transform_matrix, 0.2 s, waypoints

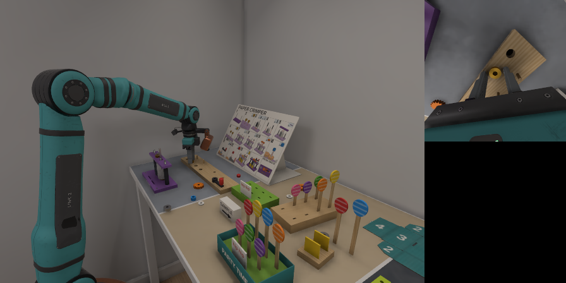R 705 96 835, 0 0 -100, 86 51 0, 36. Base. Camera -48 -721 1281, 71 63 -31, 66 -75 -4
matrix: -0.509 0.861 0.002 0.705 0.861 0.509 0.002 0.096 0.001 0.003 -1.000 0.835; gripper: 0.036
base: 0.000 0.000 0.000

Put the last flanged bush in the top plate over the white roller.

matrix: -0.509 0.861 0.002 0.705 0.861 0.509 0.002 0.096 0.001 0.003 -1.000 0.833; gripper: 0.018
